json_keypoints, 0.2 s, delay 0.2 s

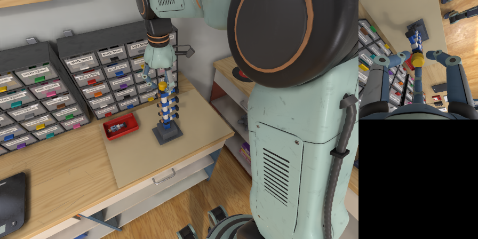R 476 10 305, 1 0 -100, -59 80 0, 39, tips 0 -28 147, 24 14 146, -24 14 146. Base. Head -28 52. Camera 41 175 693, 55 -29 -78, -47 -88 0
{"arm": {"points": [474.4, 9.5, 425.2, 493.4, -13.9, 305.3, 458.1, 33.8, 305.1], "thumb": [0.0, -27.9, 146.9], "index": [23.9, 13.6, 146.5], "middle": [-23.9, 13.8, 146.4]}, "base": [0.0, 0.0, 0.000], "head": [-0.486, 0.901]}

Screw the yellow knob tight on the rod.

{"arm": {"points": [475.0, 9.7, 425.2, 504.8, 3.1, 305.3, 446.6, 16.8, 305.0], "index": [24.3, 13.7, 146.5], "middle": [-24.0, 13.7, 146.3]}, "base": [-0.1, -0.2, 0.000]}
